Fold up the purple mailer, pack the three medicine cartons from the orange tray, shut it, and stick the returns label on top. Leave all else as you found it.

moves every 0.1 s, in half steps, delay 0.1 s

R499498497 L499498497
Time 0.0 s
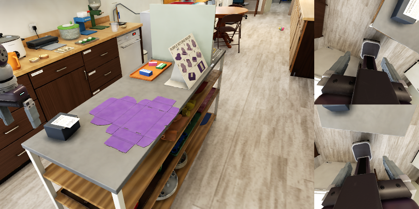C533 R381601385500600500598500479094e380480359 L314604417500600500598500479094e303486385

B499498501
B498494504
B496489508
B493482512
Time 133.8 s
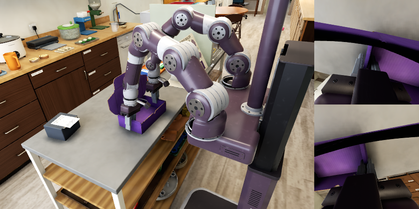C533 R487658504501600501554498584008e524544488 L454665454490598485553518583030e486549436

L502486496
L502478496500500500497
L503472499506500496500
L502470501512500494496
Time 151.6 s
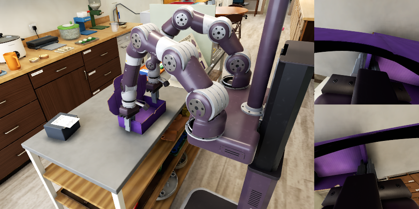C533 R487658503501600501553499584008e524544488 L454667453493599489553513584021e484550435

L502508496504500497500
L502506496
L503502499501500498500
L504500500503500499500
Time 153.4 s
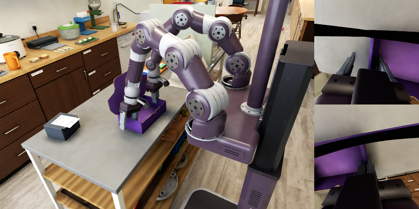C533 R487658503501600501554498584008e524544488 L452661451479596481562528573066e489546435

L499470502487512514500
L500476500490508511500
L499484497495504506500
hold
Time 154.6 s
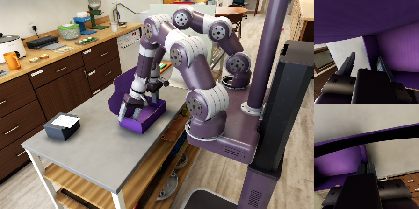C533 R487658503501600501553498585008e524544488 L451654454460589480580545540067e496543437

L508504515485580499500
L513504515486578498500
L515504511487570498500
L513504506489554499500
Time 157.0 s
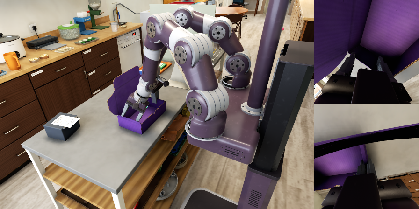C533 R487658503501600501554499584008e524544488 L454655459453588502582544463066e499542434

L499500488494500504500
hold
hold
hold
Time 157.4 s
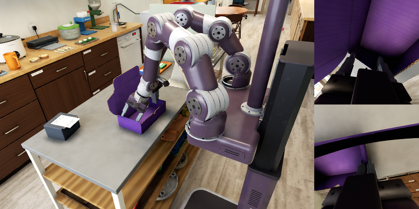C533 R487658503501600501554499584008e524544488 L454655459452588501581545463066e499542434

L498504490
L498506490
L499508488
L497510488
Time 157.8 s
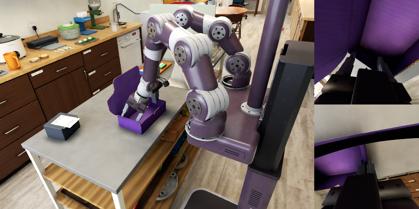C533 R487658503501600501554499584008e524544488 L454656459452588501581545463066e499542435

L497514488
L497516488
L497516488
L497518488
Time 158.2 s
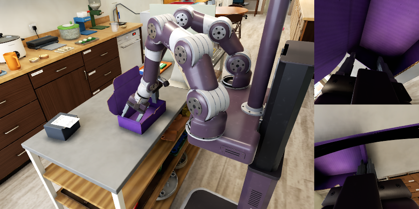C533 R487657503501600501554499584008e524544488 L454656459451587501581546463066e499543435

L497522488
L497522488
L497522488
hold
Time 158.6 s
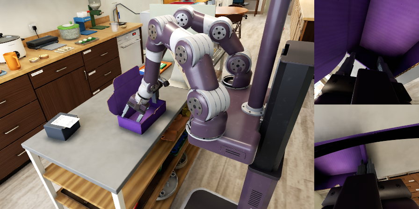C533 R487657503501600501554499584008e524544488 L454657459450586501580547463067e499544435

hold
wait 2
L497522488
L498524490
L499524493
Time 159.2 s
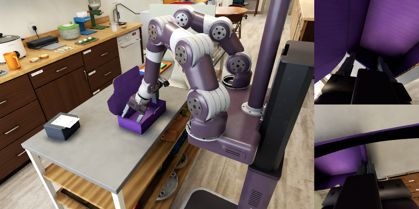C533 R487657503501600501554499584008e524544488 L454657459449586501580547463067e499544435

L503524495
L504518497
L504512500497502492500
L506504501
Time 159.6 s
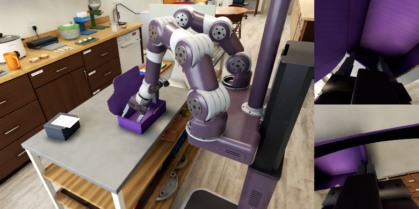C533 R487658503501600501554499584008e524544488 L454657459448586500579548463067e500545436

L508498502
L508492502
L507490503
L505492503
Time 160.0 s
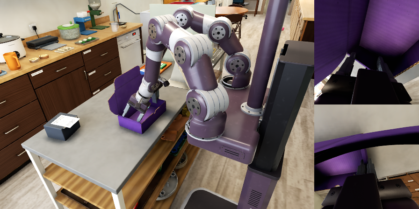C533 R487658504501600502554498584008e524544488 L455656460451587500580546462066e500543436

hold
hold
hold
hold
hold
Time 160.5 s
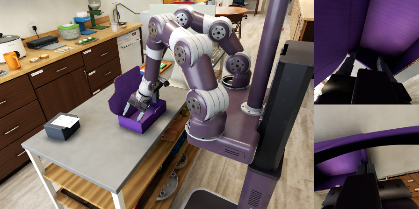C533 R487658503501600502554498584008e524544488 L455656461451587500581545461066e500542436

L501500498
hold
hold
L501498498
hold
R501498498500500500526
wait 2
R503500499
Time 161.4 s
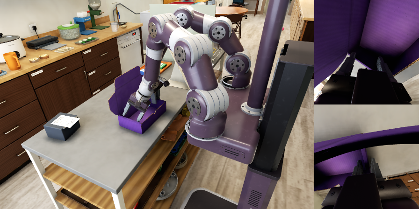C533 R487658503501600502554498584034e524544488 L455656461451587500581545461066e500543436

hold
hold
hold
R501494498 L501494498
R501482498e500484500 L501482498e496482503
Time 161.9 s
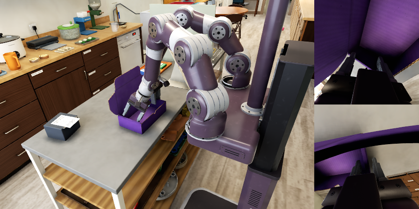C533 R487658503501600502554498584034e524544488 L455656461451587500581545461066e500543436

R501464498e497468501 L501466498e496466505
R501452498e497454501 L504454497e496454503
R503446499e500450500 L504446497e500450500
R503442499e503450499 L501442498e502448496
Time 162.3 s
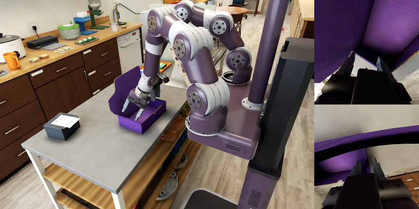C533 R487651503501600502554498584034e524537488 L455649461451587500581545462066e500536436

R501446498e503454499 L501448498e499452497
R501456498e497460501 L501456498e497458501
R500470500e492468503 L501470498e495468506
L501486498
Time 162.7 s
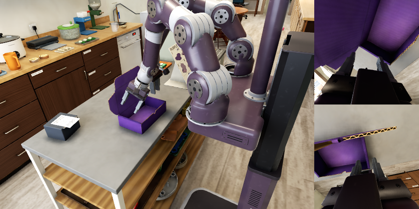C533 R487640503501600502554498584034e525527488 L455638461451587500581545461066e500525436

hold
R504498497
hold
hold
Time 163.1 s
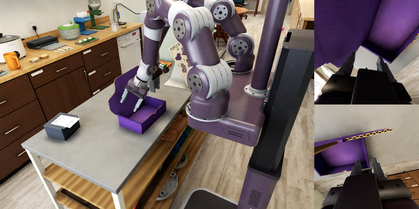C533 R487639504501600502554498584034e524525488 L455637461451587500581545461066e500523436

L494494475
L486490451
L480486426
L476484411
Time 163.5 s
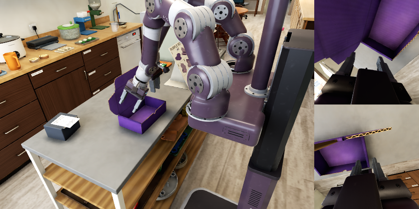C533 R487639504501600502554498584034e524525488 L453636456451587500581545461066e498522433

L480486422
L486492445
L493494472
hold
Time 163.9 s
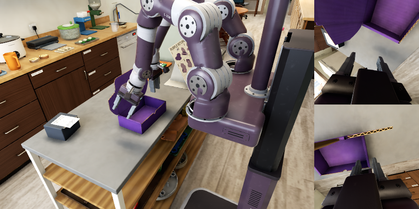C533 R487638503501600502554498584034e524525488 L449633440452587501581545461066e496519422

hold
L503500499
hold
B499498504
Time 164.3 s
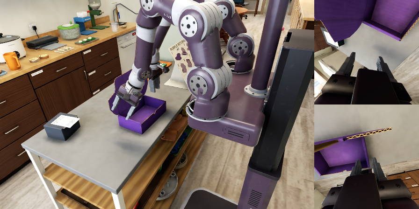C533 R487639503501600502554498584034e524525488 L449633439451587500581545461066e496518421

B497495510
B494491516
B492488523
B490484530
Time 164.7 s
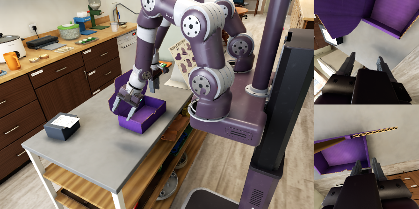C533 R487639502501600502551498586034e525525488 L450633437452587499582545464066e498518420

B487480536
B485476543
B484473549
B482470554
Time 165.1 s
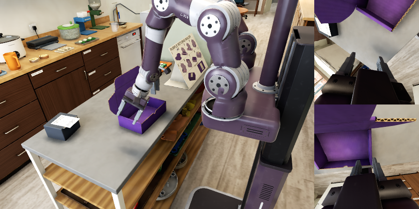C533 R487639497501600502542498591034e526525487 L457633429452587494585545473066e507518417

B480467559
B479464564
B478462569
B477460573
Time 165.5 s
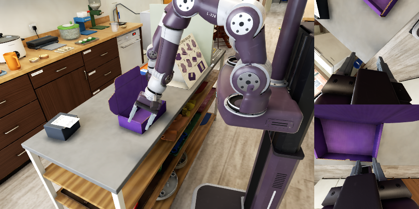C533 R489638490501600502526498597034e529525486 L472633417454587485589545488066e522518414

B476457576
B475455579
B474454582
B474453584
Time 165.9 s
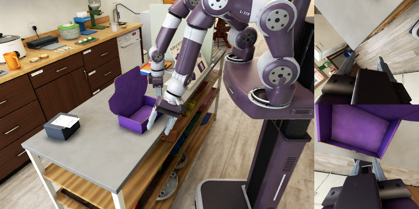C533 R493638480500600502503498600034e533525486 L492633406458587475589545508066e542519415

B474452585
B473452585
B473452586
B473452586
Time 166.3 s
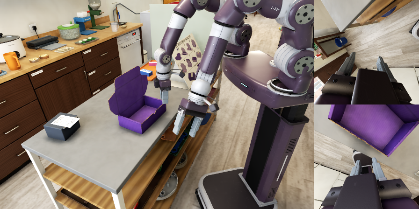C533 R500638472500600502478498598034e537525487 L518633399466587466584545530066e564519420

B474452584
B474453583
B475455581
B475457578
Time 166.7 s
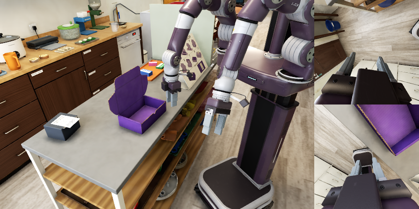C533 R508638465499600502454498589034e540525489 L544633399475587458574545550066e583519431

B476458575
B477460571
B478462567
B480465563
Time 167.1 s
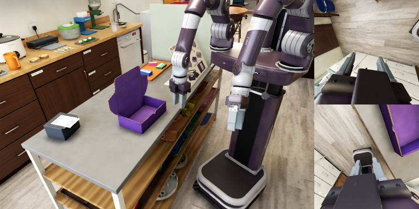C533 R517638460499600502435498576034e543525491 L567633404485587454561545566066e598519444

B481468558
B483472552
B485475547
B487477541
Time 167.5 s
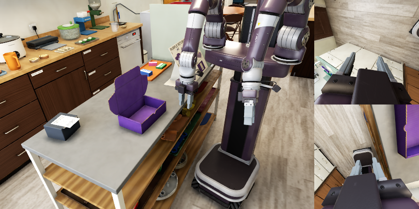C533 R525639459498600501423498564034e545525493 L583633413494587452548545575066e607519457

B488481534
B490485528
B493489521
B495492514
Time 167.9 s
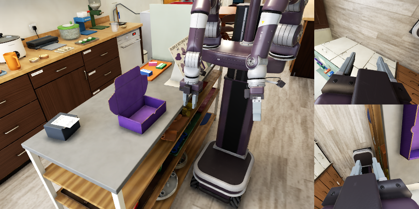C533 R529639458498600501417498555034e546525495 L593633419499587451540545580066e612519465

B497496507
hold
R502498501
hold
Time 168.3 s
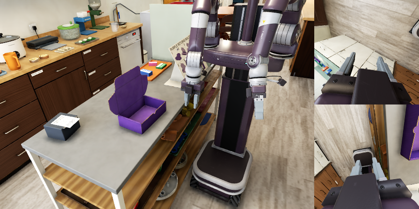C533 R531639458498600501415498553034e546525495 L595633420501587451538545581066e613519468

hold
hold
R487496536501510498540
R473496571500522496540
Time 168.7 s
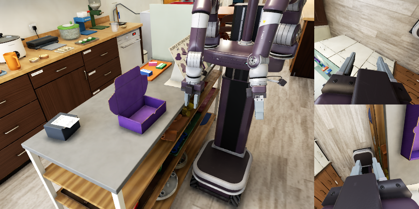C533 R531639458498600501415498553034e546525495 L595633420500587451538545581066e613518468

R463494597500530496540
R456494612502532496513
R455494618503534495500
R455494618503536495500
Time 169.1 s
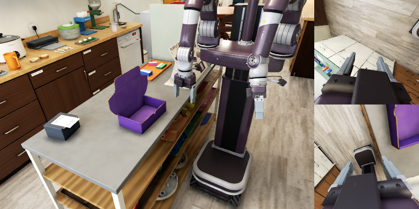C533 R523638477502600501427500569086e539520505 L595633420500587451538545581066e613518468

R453492617504536495500
R453492617505534494500
R454492615505534494500
R454492615505536494500
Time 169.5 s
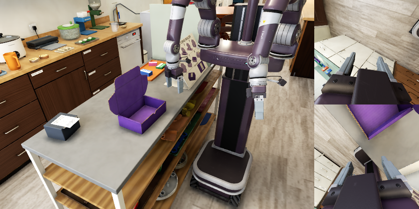C533 R513637501507600501447503585086e529516519 L595633420500587451538545581066e613519468

R453494617507536494500
R453494617509536495500
R453494617509534495500
R456496616509534495500
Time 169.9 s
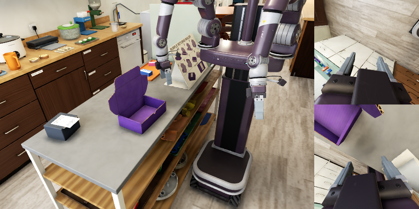C533 R503635526513599501472502596086e521515535 L595633420500587451538545581066e613519468

R458498617509536495500
R459500618510536498500
R460500621509534500500
R463502620508534502500
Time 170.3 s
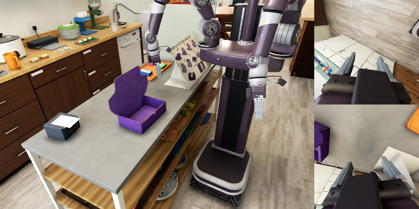C533 R493635551517599502498499600086e515517551 L595633420500587451538545581066e613519468

R467506621509534504500
R470510623508532506500
R473512622506532510500
R475512623506532512500
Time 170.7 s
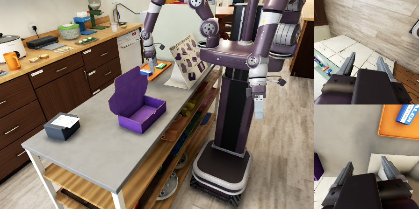C533 R486637577516599502523495597086e512521567 L595633420500587451538545581066e613519467

R477514624506532512500
R479518623503532512500
R482518622502532514500
R483518616502530514500
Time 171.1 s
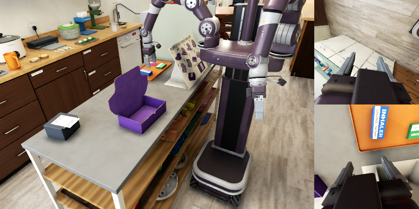C533 R480640603508600500546496589086e512527583 L595633420500587451538545581066e613519467

R488514591502522510500
R491510565501516507500
R495504533
R499500511
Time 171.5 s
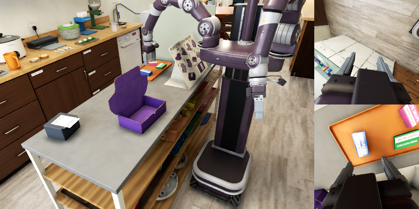C533 R478644623501600499561500580086e514535595 L595633421500587451538545581066e613519467

R502498501504500502500
hold
hold
hold
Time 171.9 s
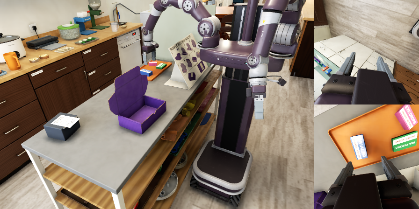C533 R477644624500600500561500579086e514535595 L595633420500587451538545581066e613519467

hold
hold
R501498498
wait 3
R489514499500500500480
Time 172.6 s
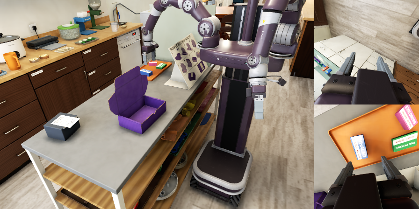C533 R477644624500600500561500579086e514535595 L595633420501587451538545581066e613519467

R473532501
R462550500500498500500
R460560501
R473562501
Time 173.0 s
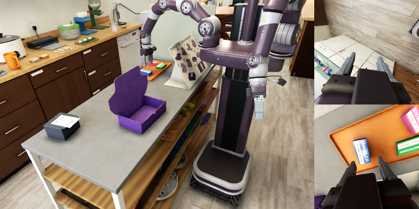C533 R472650624500600500561500579066e510542596 L595633420500587451538545581066e613519467

R487558498
R498550499
R503540499
R503522499
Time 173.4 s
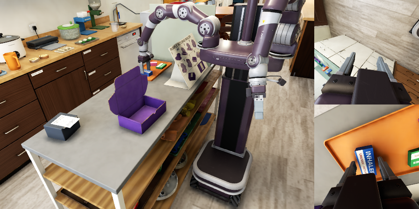C533 R468663624501600500561500579066e506555597 L595633420500587451538545581066e613519467

hold
hold
R502498501500500500475
hold
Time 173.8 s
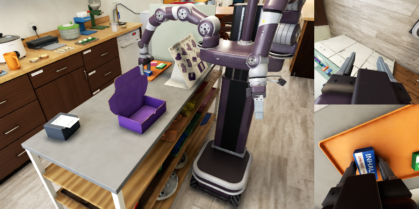C533 R468666624500600500561500579066e505557597 L595633420501587451538545581066e613519467

hold
hold
R503498499500500500492
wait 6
R503466499
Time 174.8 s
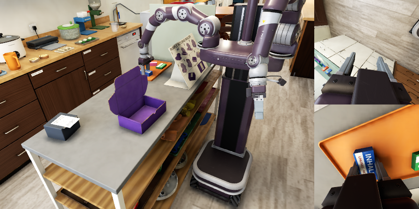C533 R468666624500600500561500579046e505557597 L595633420501587451538545581066e613519467

R503436493
R506432459499502497500
R512446419501504494500
R520456397500506491500
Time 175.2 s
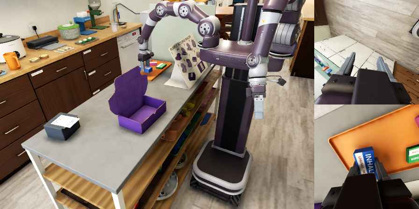C533 R468657621500600500561500579046e506548594 L595633421501587451538545581066e613519467

R527462387498506490500
R533464385498504490500
R540466388497504492500
R545468391496504494500
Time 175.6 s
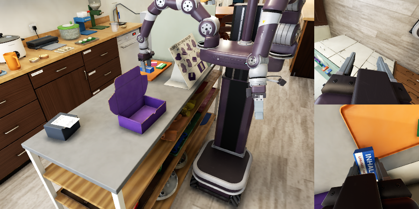C533 R473649598506600501564495577046e506535581 L595633420501587451538545581066e613519467

R549468393
R551468393497502496500
R552470394496502498500
R555474393
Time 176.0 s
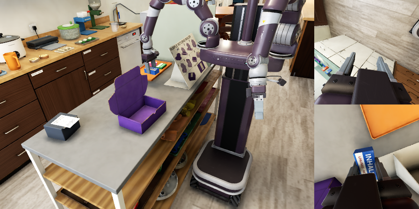C533 R482642575509600500566494575046e510524567 L595633420501587451538545581066e613519467

R555476393495500502500
R555478393
R553482392496498505500
R546486389495496506500
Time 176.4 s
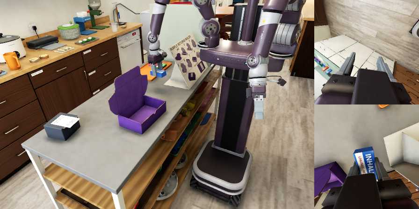C533 R493638552507600498566496575046e516517553 L595633420501587451538545581066e613519467

R539492386497496507500
R524498383497496505500
R510502381497496505500
R491508383497494505500
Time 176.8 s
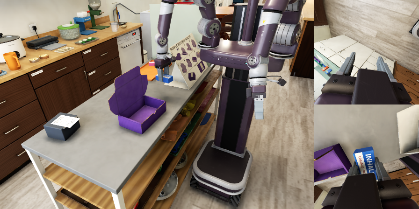C533 R501636527502600498564500577046e522514537 L595633420501587451538545581066e613519468

R474514386499494506500
R458518392500494504500
R444520398498494504500
R430524405499496502500
